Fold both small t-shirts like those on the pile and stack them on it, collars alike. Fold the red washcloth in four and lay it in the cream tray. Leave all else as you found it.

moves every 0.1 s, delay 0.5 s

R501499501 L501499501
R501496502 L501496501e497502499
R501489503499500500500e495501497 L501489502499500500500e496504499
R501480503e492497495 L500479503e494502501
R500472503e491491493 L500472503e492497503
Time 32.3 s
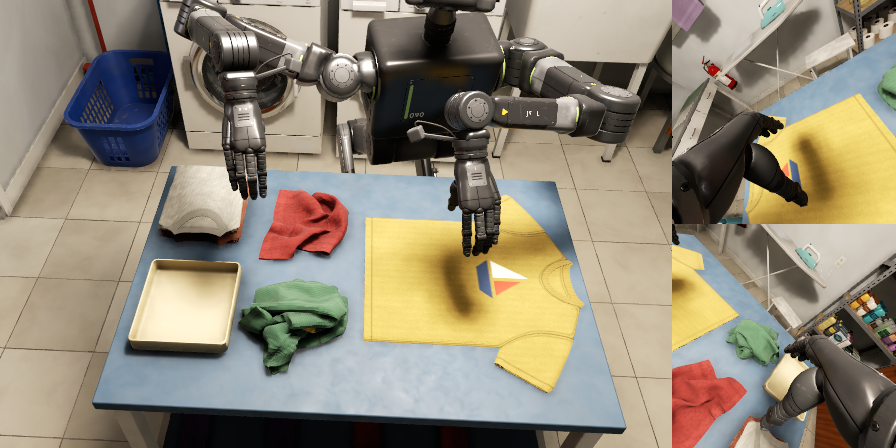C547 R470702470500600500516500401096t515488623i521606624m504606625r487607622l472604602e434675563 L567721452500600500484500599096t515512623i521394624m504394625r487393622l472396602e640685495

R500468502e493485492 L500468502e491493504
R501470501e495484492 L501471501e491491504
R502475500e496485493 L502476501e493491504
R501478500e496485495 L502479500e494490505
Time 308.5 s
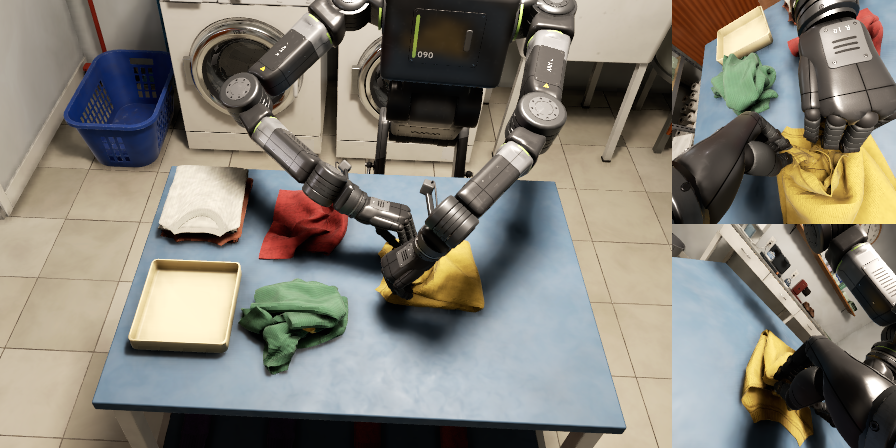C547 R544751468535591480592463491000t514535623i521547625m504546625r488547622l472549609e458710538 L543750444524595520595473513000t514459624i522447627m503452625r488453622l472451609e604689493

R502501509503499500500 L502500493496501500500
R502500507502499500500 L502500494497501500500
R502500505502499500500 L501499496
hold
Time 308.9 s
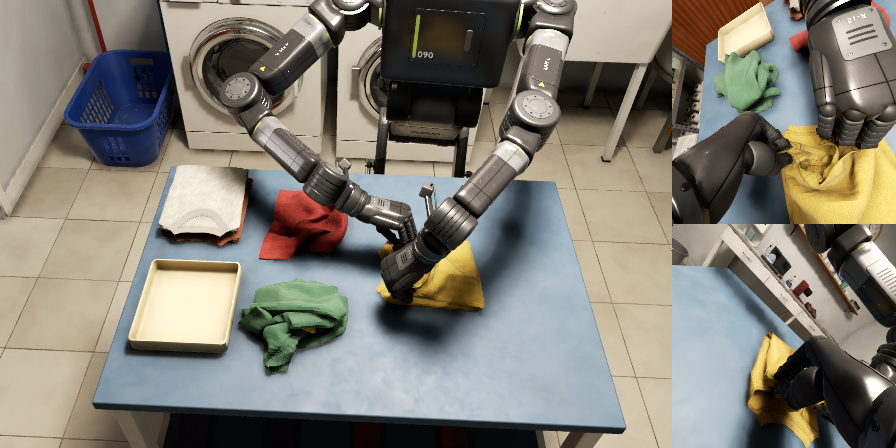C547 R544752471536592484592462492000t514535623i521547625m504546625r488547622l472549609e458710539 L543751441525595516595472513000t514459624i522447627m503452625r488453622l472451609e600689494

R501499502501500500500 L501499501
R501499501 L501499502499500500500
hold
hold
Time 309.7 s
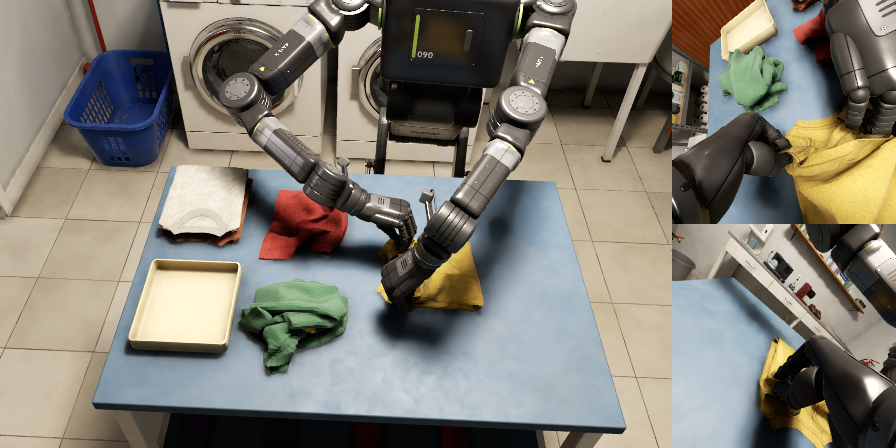C547 R544752474537592489592462491000t514535623i521547625m504546625r488547622l472549609e458710539 L543752437526596511595473513000t514459624i522447627m503452625r488453622l472451609e597688495

hold
hold
R502499501
hold
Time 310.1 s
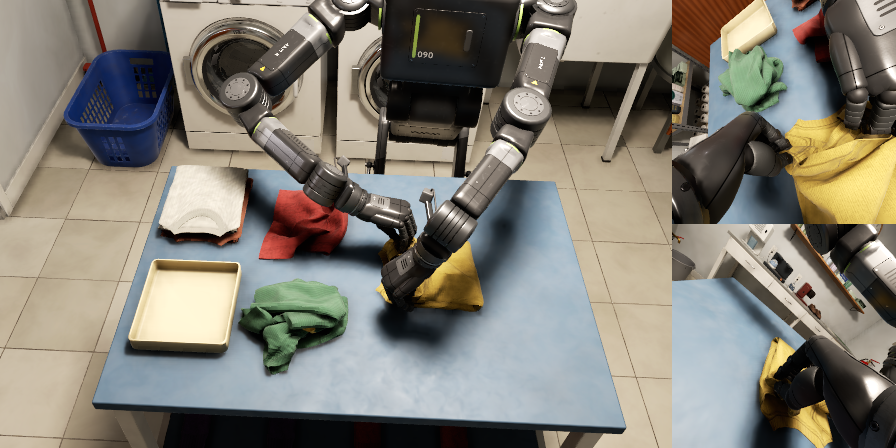C547 R544752474537592490592462491000t514535623i521547625m504546625r488547622l472549609e458710539 L543752437526596510595473513000t514459624i522447627m503452625r488453622l472451609e598689495

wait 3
R500498501t507541478 L500499502t507455472i496529485m502513493
R498498501t505531486i498486492m500496496r499506500l499505501 L499498502t505467482i497519491m502505496r499495501l499494501
R497498501t502508498i500506500m500512501r499514500l499515502 L497498502t502495496i499499498m500489500r500489500l498487501
R497498501t501490501i500518501m500519501r499522500l500521501 L497498502t500516500i499485499m500484500r499477502l499480501e475496509
R497498501t501485502i499521500m501516500r500517500 L497498503t499520500i498482499m499481500r500482500l501482499e479497508
R496498501t500484502i499518500m501514500r501510500l501508499 L498499504t500521501i498485499m500486500l502490499e492498502
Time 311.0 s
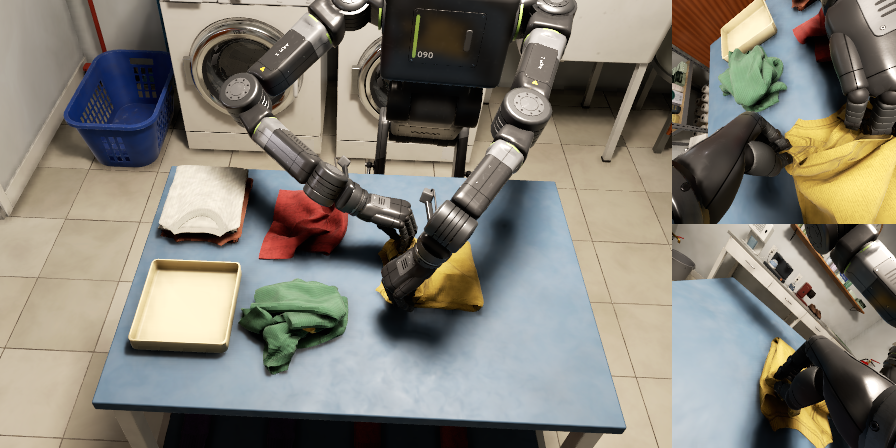C547 R545752474537592490592462491000t514535623i521547625m504546625r488547622l472549609e458710539 L543752437526596510595473513000t514459624i522447627m503452625r488453622l472451609e597689495

R497499501t500493501i500507500m500507500l501504499 L500499503t500508500i499495500m500494500l501496499e501500498
R498498500t500499500 Lt500501500e501500498
Li500502500
Ri500499500
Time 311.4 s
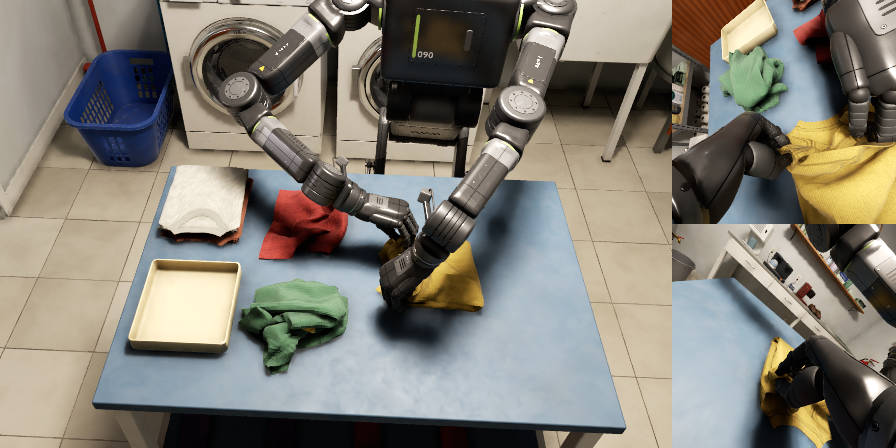C547 R543752474537592490592462491011t515534623i521559625m504561626r487564622l471566610e457710540 L542751437526596511595473513011t515465624i522438625m504439625r487436623l471435611e591687498

R500499501
hold
L502499502500500500500
hold
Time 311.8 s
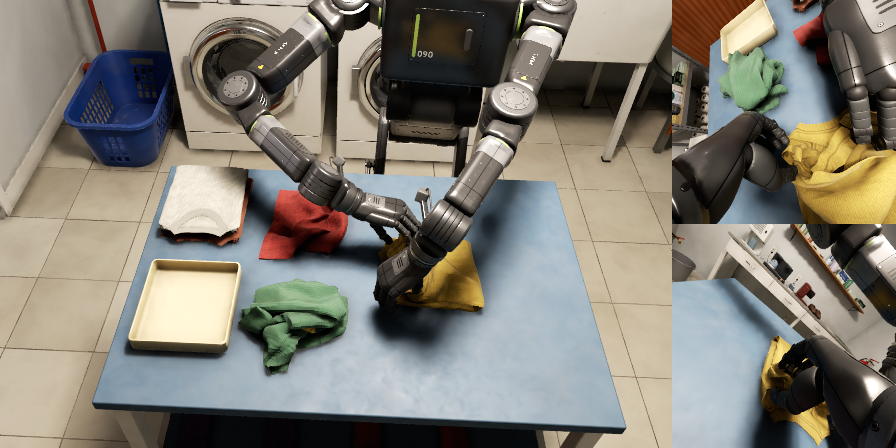C547 R542752474537592490592462491032t515523624i521571625m504570625r488570622l472572609e457710540 L541752437526596510595473513033t515477624i521429625m504430625r487430622l472428610e592687498

hold
R501498501t500499500i500501500r500501500l500501500 L501497502t500501500i500498500m500498500r500498499l500498500
R499494501500500501500t500494500i500506500m500506500r500507500l500506500 L499493501t500507500i500493500m500493500r500492499l500492500e501498500
R496489502501500502500t500492500i500508500m500508500r500508500l500508500 L496487500499500501500i500493500m500493500e504496498
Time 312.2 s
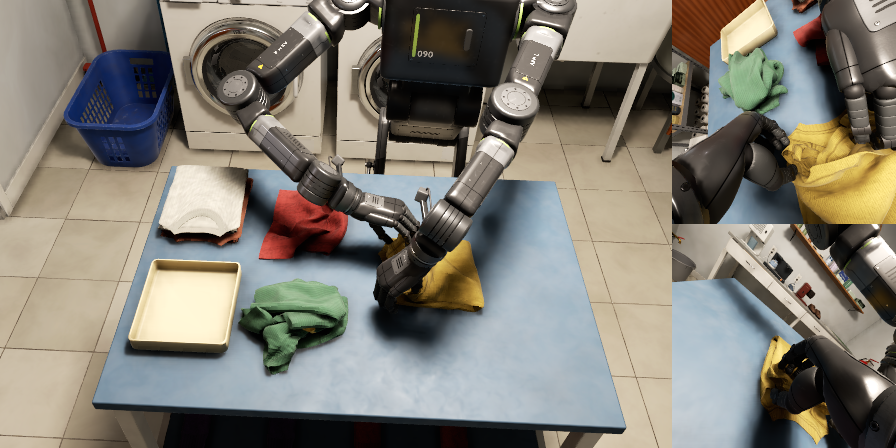C547 R541752474537592490592462491031t515524624i521570625m504570625r488570622l472573609e457710541 L541752437526596510595473513031t515477624i521430625m504430625r487430622l472428610e592687498

R492482502502499504500i500506500m500506500l500506500 L495480499497499502500t500506500m500495500e512493492
R489475502503499505500t500497500 L495473499496498503500e523489489
R487473502503499507500 L502470501496495503500
R485475502503499507500 L509470504497493504500
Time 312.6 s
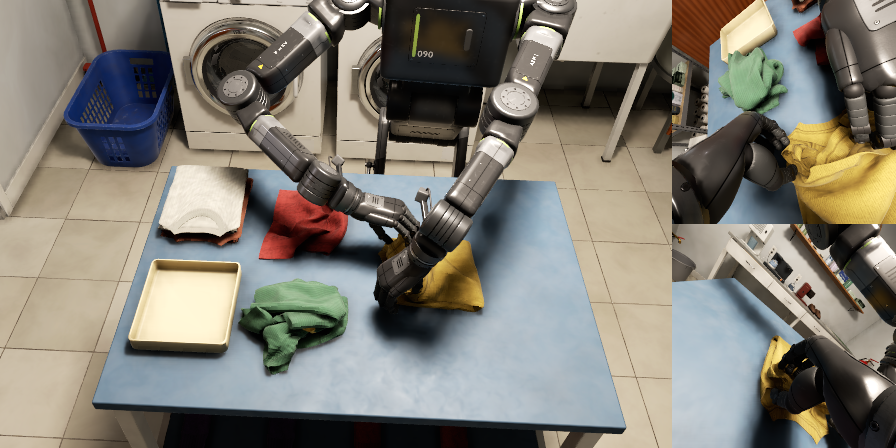C547 R541752474537592490592462491032t515523624i521571625m504570625r488571622l472573609e456709540 L541751437526596511595473513033t515477624i521429625m504429625r487429622l472427610e592687498

R483476500503499507500 L516468507497490505500
R482477499503499507500 L522468511497488507500
R482478499502499507500 L529470514497486507500
R483481499502499507500e496482497 L533474516497484506500
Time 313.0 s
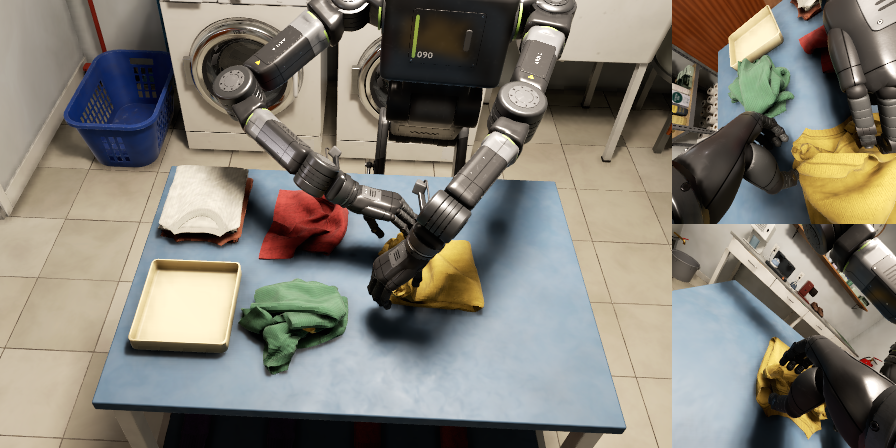C547 R537745475532594492594467491046t515516624i521578625m504578625r488578622l472580609e454703540 L539744437524597508596475516046t515484624i521423625m504423625r487422621l472420610e601683494

R485484499501499506500 L532478518497484505500e556484504
R487488498501499506500 L530482519498483504500
R490490498501499505500 L528486518499483504500
R492493497501499505500 L526490517499483503500
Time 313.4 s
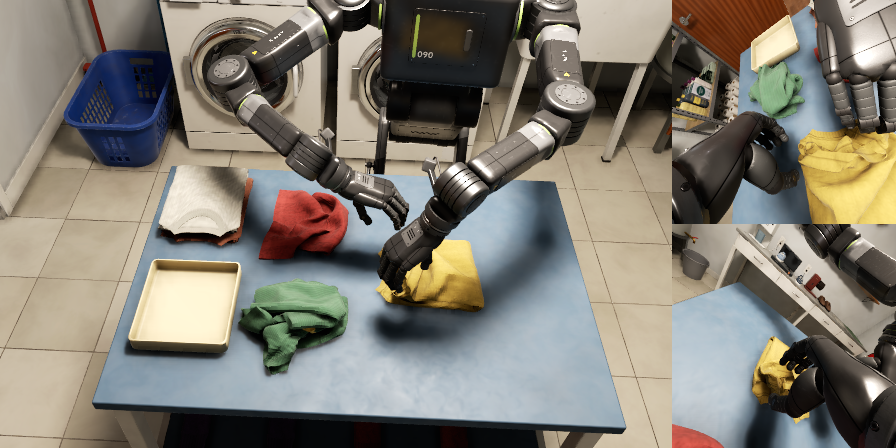C547 R529735475522598497597478491047t515516624i521578625m504578625r488578622l472580609e452697539 L546731439515599506593484533046t515484624i521423625m504422625r487422621l472420610e625679489

R493494496500499504500 L525493517499483502500
R494495495500499504500 L523493518499483502500
R494495495500499504500 L523494518499482502500
R494495495500499504500 L522494518498482502500
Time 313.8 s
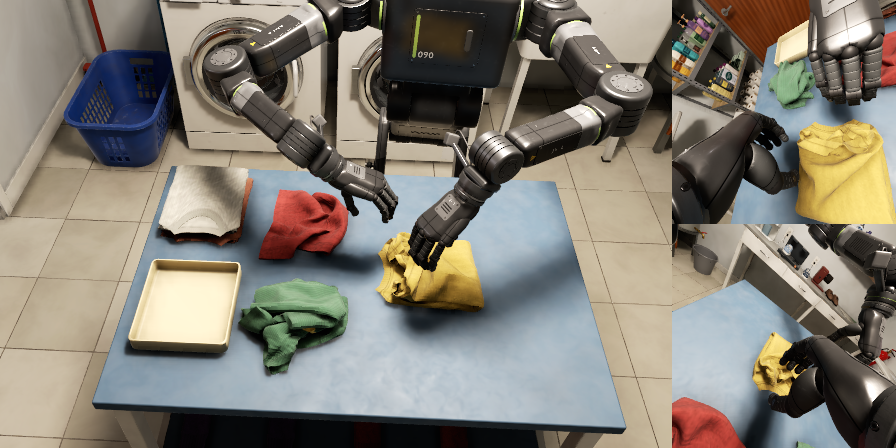C547 R524730474515599498599485492047t515516624i521578625m504578625r488578622l472580609e451692538 L557724445508600504586491551046t515484624i521423625m504422625r487422621l472420610e645673491

R494496494500499504500 L521494518498482501500
R495496493500498503500 L521495519499483501500e517491509
R495496492500498503500 L520496519499483501500e514493508
R496496492500499503500 L519496520499483501500
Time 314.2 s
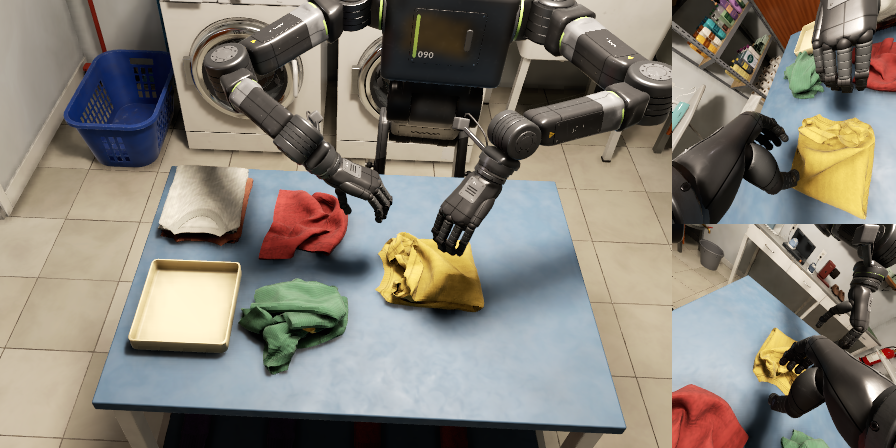C547 R521729472510600499599490493047t515516624i521578625m504578625r488578622l472580609e452690536 L566722451504600504572495569046t515484624i521423625m504422625r487422621l472420610e657670495

R496497492500499503500 L518497520499482500500
R497497491500499502500 L518497520499482500500
R497498491500498502500 L516497520499482500500
R498498490 L515497521500483500500
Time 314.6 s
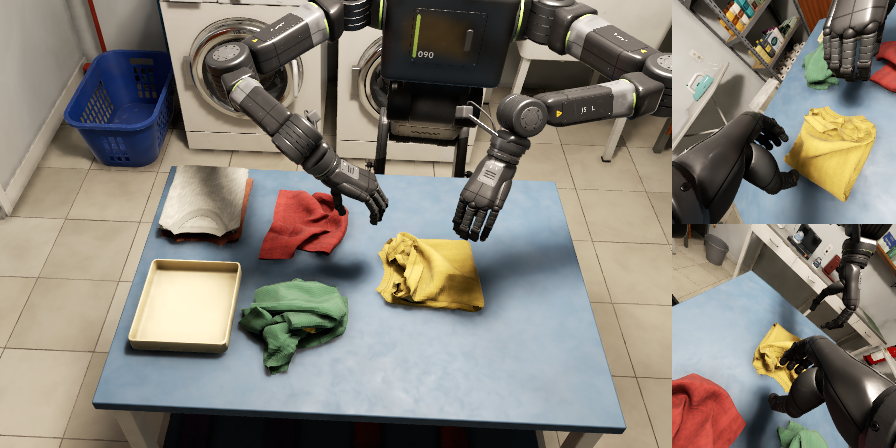C547 R518727469505600500600495496047t515516624i521578625m504578625r488578622l472580609e454688533 L575720459501600502551498586046t515484624i521423625m504422625r487422621l472420610e664668499

R499498490500499501500 L513498520500484500500
R499498491500499501500 L511499518500485500500
R499498493 L509499515500488500500e499495500
R499499495499499501500 L506498512500491500500
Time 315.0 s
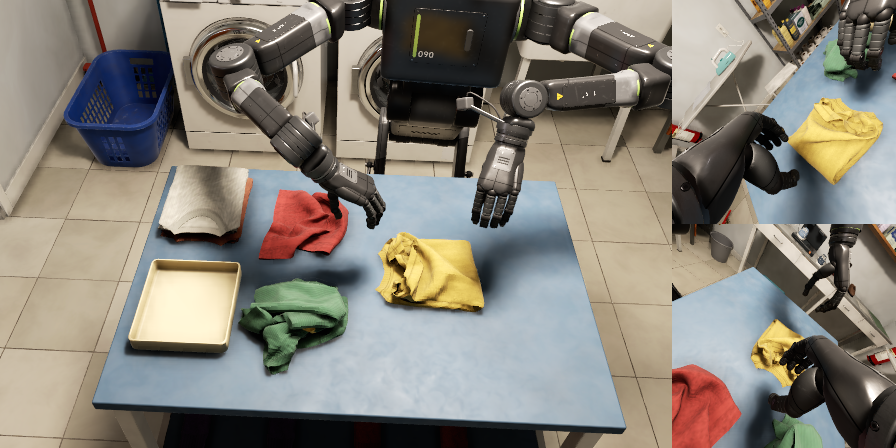C547 R516727465502600500600498497047t515516624i521578625m504578625r488578622l472580609e456687530 L582719466500600500529500596046t515484624i521423625m504422625r487422621l472420610e668667501

R500499497 L504499509500494500500
R501500499
L501500502
hold
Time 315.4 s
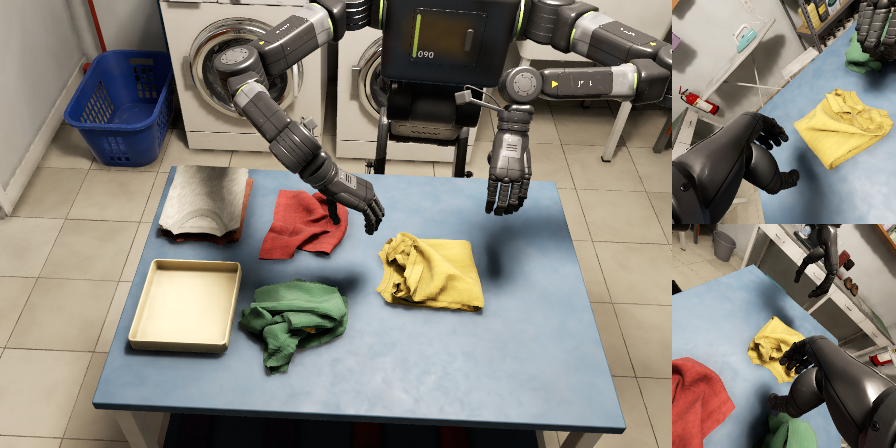C547 R516726462500600500600500499047t515516624i521578625m504578625r488578622l472580609e459686527 L586719472500600500511500599046t515484624i521423625m504422625r487422621l472420610e668666501

hold
hold
hold
R500499501
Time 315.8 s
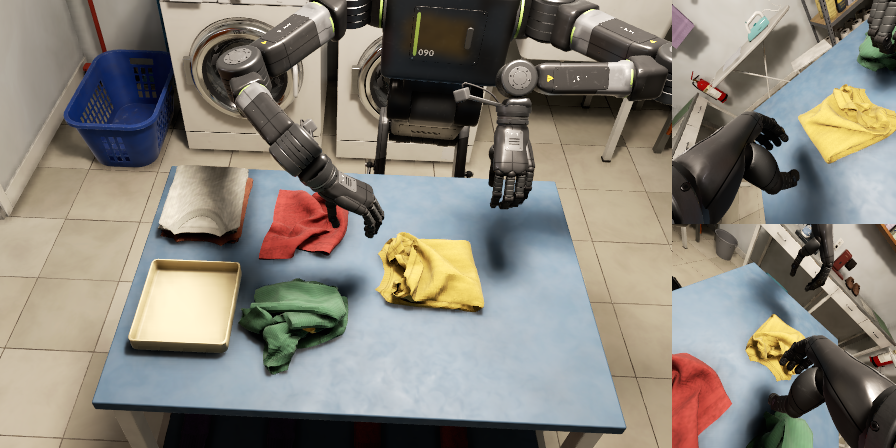C547 R515726460500600500600500499047t515516624i521578625m504578625r488578622l472580609e460686527 L587719475499600499504501600046t515484624i521423625m504422625r487422621l472420610e668665501

R499499501 L499499501
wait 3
R506499500
R512500499
R520501497
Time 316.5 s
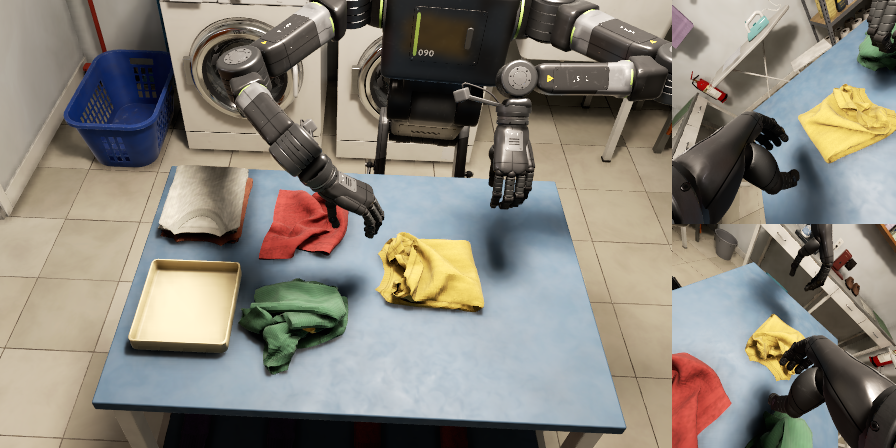C547 R515726460500600500600500499047t515516624i521578625m504578625r488578622l472580609e460686527 L587719475500600500504500600046t515484624i521423625m504422625r487422621l472420610e668665501

R526503495
R534505494
R538507493
R541508493
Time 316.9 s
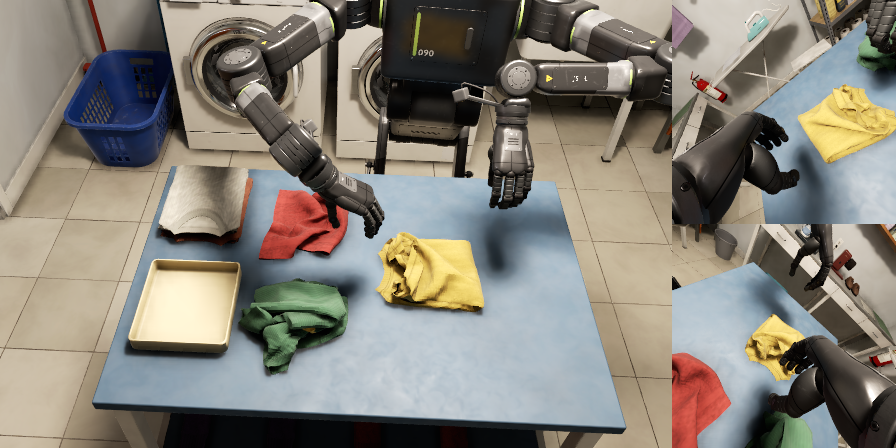C547 R517726460500600500600500499047t515516624i521578625m504578625r488578622l472580609e461686526 L587719475500600500504500600046t515484624i521423625m504422625r487422621l472420610e667665501

R541510493e525502483
R541511494
R541511494 L500499501
R541512495
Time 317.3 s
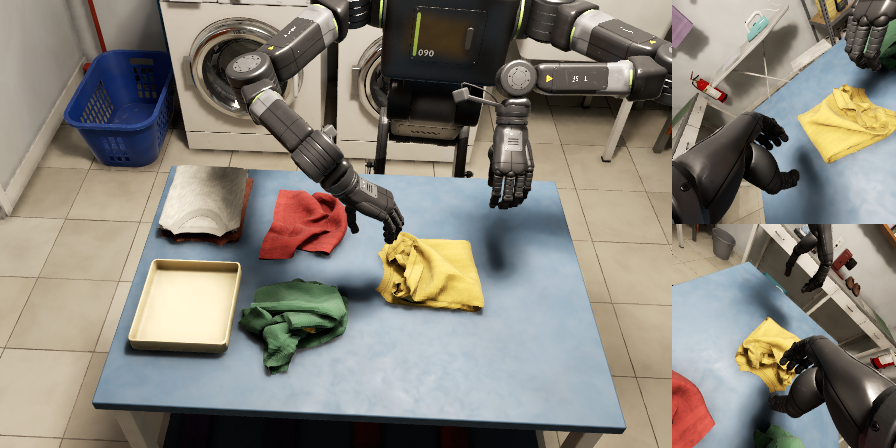C547 R529729457500600500600500499047t515516624i521578625m504578625r488578622l472580609e467687521 L587719475500600500504500600046t515484624i521423625m504422625r487422621l472420610e667665501

R540513496
R540513496
R539514496e531505490
R537518497e531506491
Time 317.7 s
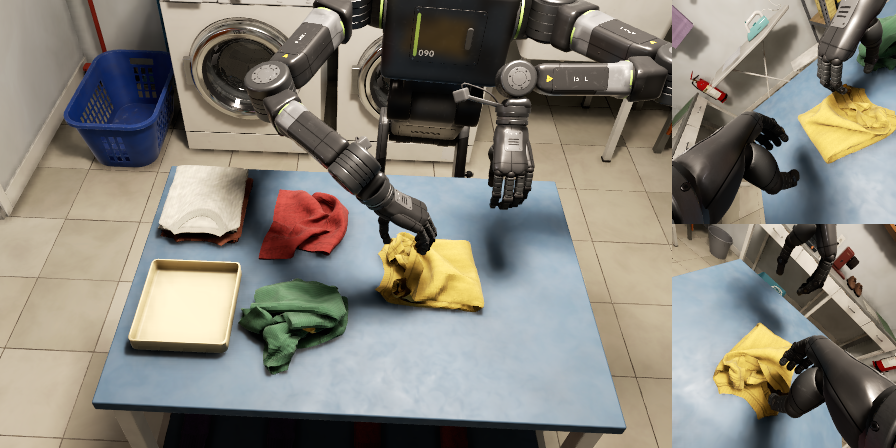C547 R547734454500600500600500499047t515516624i521578625m504578625r488578622l472580609e478689515 L587719475500600500504500600046t515484624i521423625m504422625r487422621l472420610e667665501

R532522498e529509494
R519526499e520513498
R506525500e509513501
R495521501e501511502
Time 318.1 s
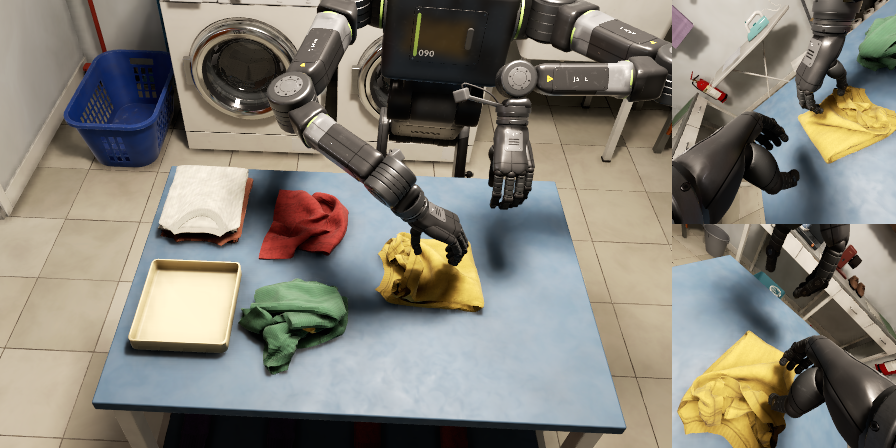C547 R562739452500600500600500499047t515516624i521578625m504578625r488578622l472580609e489692510 L587719475499600500504500600046t515484624i521423625m504422625r487422621l472420610e668665501

R493515501500500499500
R495507501
hold
hold
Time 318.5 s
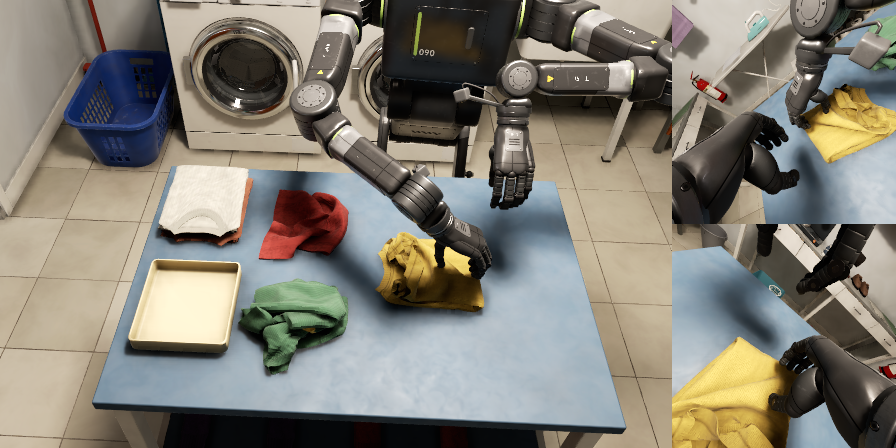C547 R569748451499600500600501499047t515516624i521578625m504578625r488578622l472580609e498695509 L587719475499600500504500600046t515484624i521423625m504422625r487422621l472420610e667665501

R499499501
hold
hold
hold
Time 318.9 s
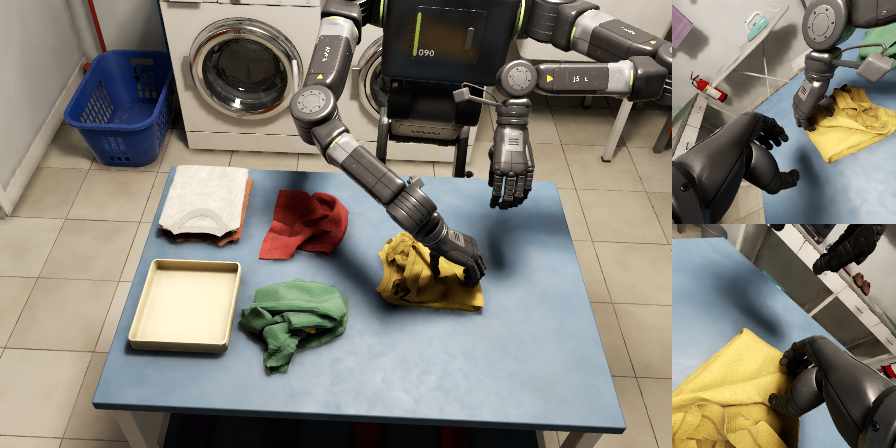C547 R568753451500600500600500499047t515516624i521578625m504578625r488578622l472580609e497698509 L587719475499600500504500600046t515484624i521423625m504422625r487422621l472420610e668665501

R499499501
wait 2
R499499501
R497499501
R494499501
R490499501
R487499502
R483499502
R479499502500499500500
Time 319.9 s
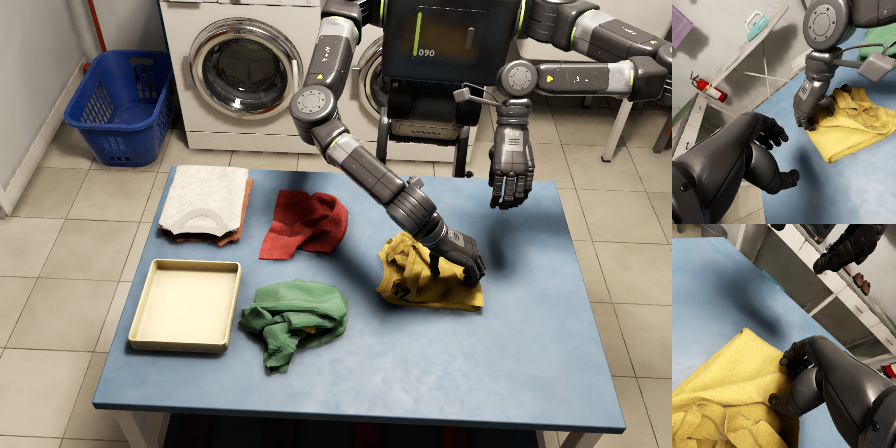C547 R567753451500600500600500499047t515516624i521578625m504578625r488578622l472580609e497698509 L587719475499600500504500600046t515484624i521423625m504422625r487422621l472420610e668665501

R476499501
R475499502500499500500
R475500502500499500500
R475500502500499500500
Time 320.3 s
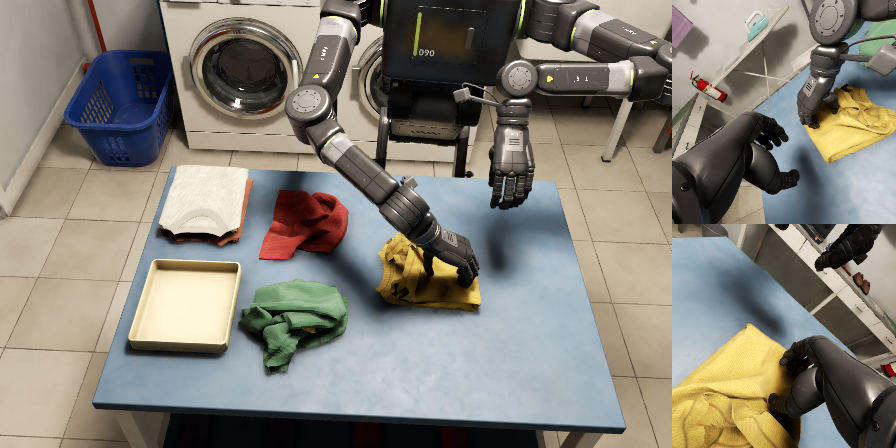C547 R563753451500600500600500499046t515516624i521578625m504578625r488578622l472580609e493698511 L587719475499600500504500600046t515484624i521423625m504422625r487422621l472420610e668665501

R476500502500499500500e487497504
R476499502500499500500t500499500
R476499502500498500500
R475500502
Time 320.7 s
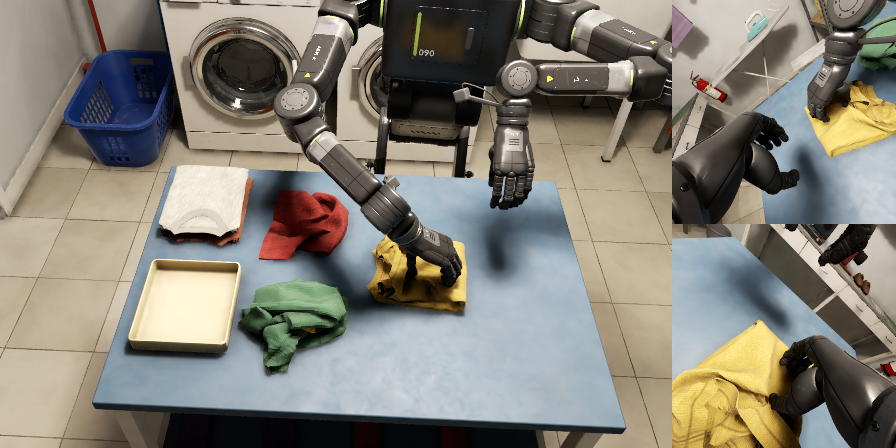C547 R553753451500600500600500501046t515516624i521578625m504578625r488578622l472580609e488699513 L587719475499600500504500600046t515484624i521423625m504422625r487422621l472420610e668665501

R475500502500499500500
R476500501500499500500
R476500501500498500500
R475500500500498500500
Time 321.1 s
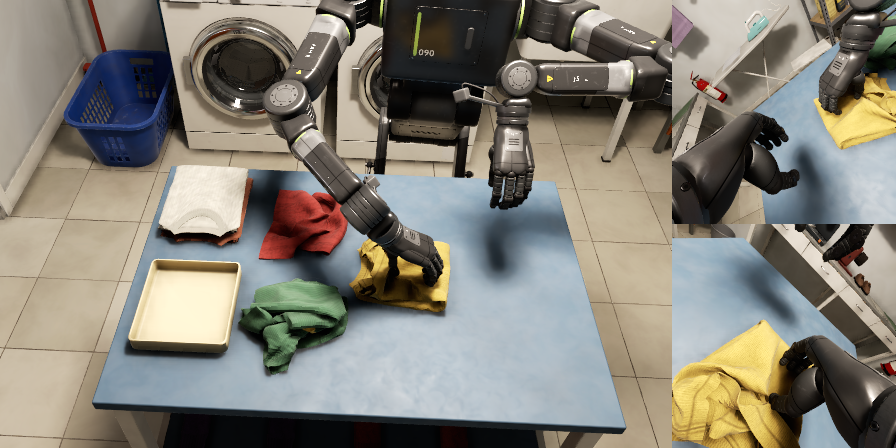C547 R544753452500600500600500502046t515516624i521578625m504578625r488578622l472580609e482698515 L587719475499600500504500600046t515484624i521423625m504422625r487422621l472420610e668665501

R476497500500497500500
R479492499
R483486498500498501500t499498501
R487481497500498501500
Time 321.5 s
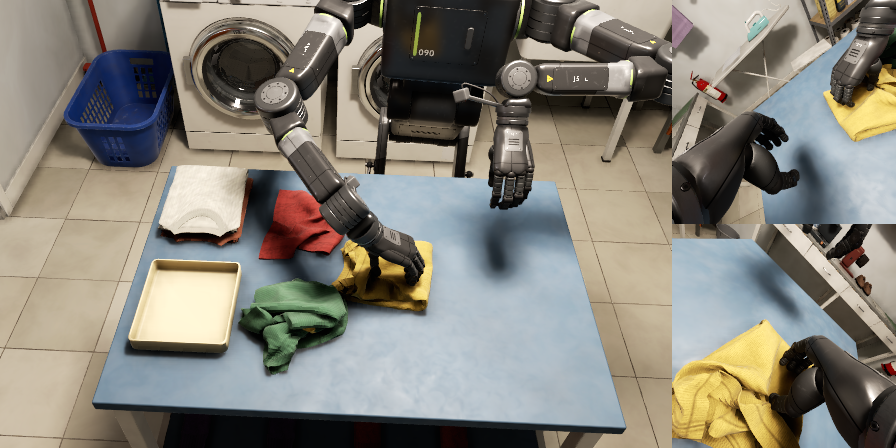C547 R535753452501600500600499504046t515516624i521578625m504578625r488578622l472580609e478698517 L587719475499600500504500600046t515484624i521423625m504422625r487422621l472420610e668665501

R491479497t500499500
R494481497500499500500t500501500e499488497
R496484498500499500500
R498488499t500501500
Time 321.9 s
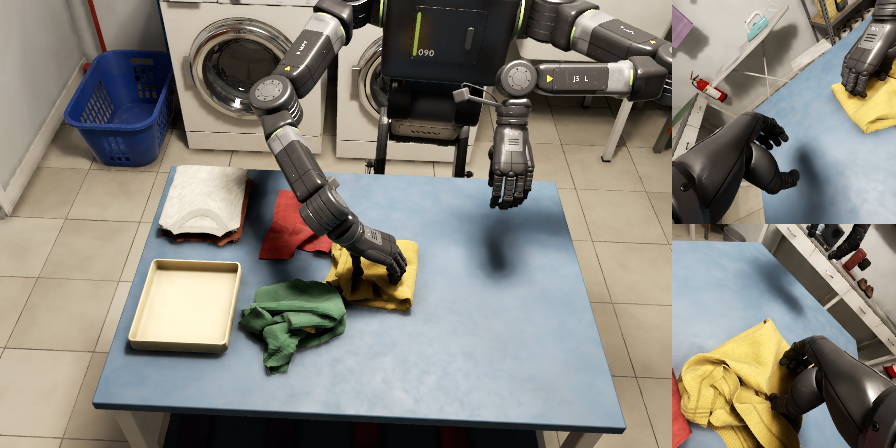C547 R526751452500600500600500507047t515516624i521578625m504578625r488578622l472580609e476697518 L587719475499600500504500600046t515484624i521423625m504422625r487422621l472420610e668665501

R499491500
hold
R500498501
hold
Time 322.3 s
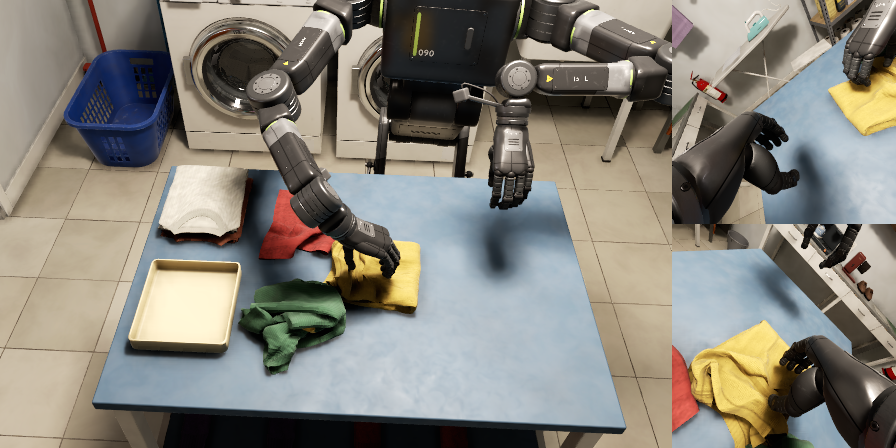C547 R523744450500600500600500509047t515515625i521578625m504578625r488578622l472580609e475693517 L587719475499600500504500600046t515484624i521423625m504422625r487422621l472420610e668666501

hold
hold
hold
R501499501
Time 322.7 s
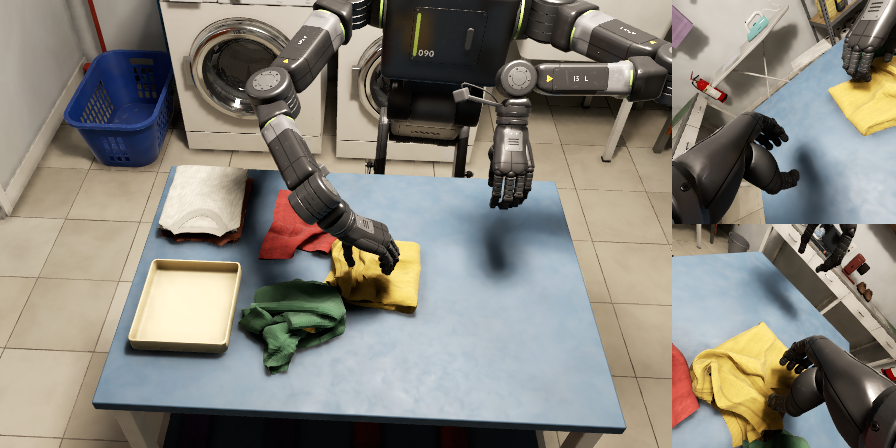C547 R523742450500600500600500510047t515516625i521578625m504578625r488578622l472580609e475692517 L587719475499600500504500600046t515484624i521423625m504422625r487422621l472420610e668665501

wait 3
R501499502t500498500i500502500m500503500r500502500l500502500 L502500500t500503500i500497500m500497500r500497500l500497500
R503499504500502500500t500492500i500508500m500508500r500508500l500508500 L504500499499501501500t500508500i500492500m500492500r500492500l501494500
R504499506500503500500t500487500i500513500m500513500r500513500l500511499 L507501498497501502500l501495500
R505500508500504500500t500483500i500516500m500516500r500516500l500513497 L509501497496501503500l501497500
R506501509500505500500t500483499i500517500m500517500r500515499l500513495 L512502496495502504500l500497500
R507502510500507500500t501485498m500515500r500512499l500511494 L513502494494502504500
R506502510500507500500i500508498r500509500l500508496 L514503494494502504500
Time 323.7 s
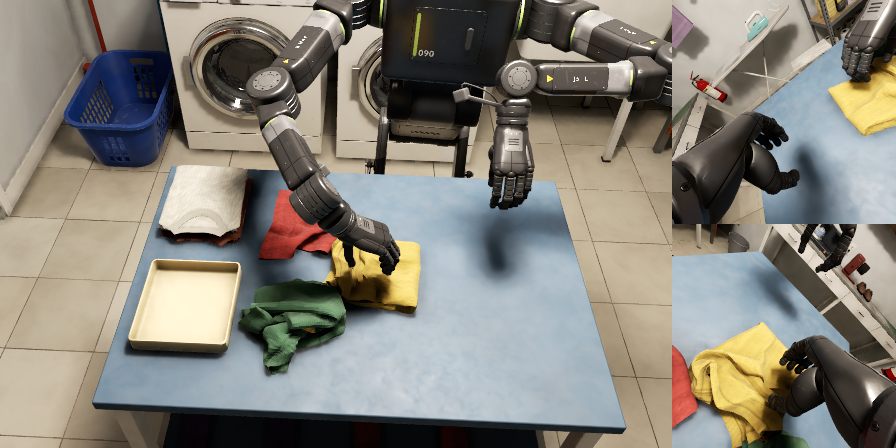C547 R524743450500600500600500509052t515513625i521581626m504581625r488581622l472584610e475692517 L587719474499600499504501600053t515487624i521419625m504419625r487419621l472417610e668666501

R506503510499506500500r500506500l499506497 L514503494493502504500l500499500
R505504509500505500500l499504498 L514503494493502505500l500501500
R506504509500505499500 L514503495493502504500
R505505508500505499500 L514502495493502504500
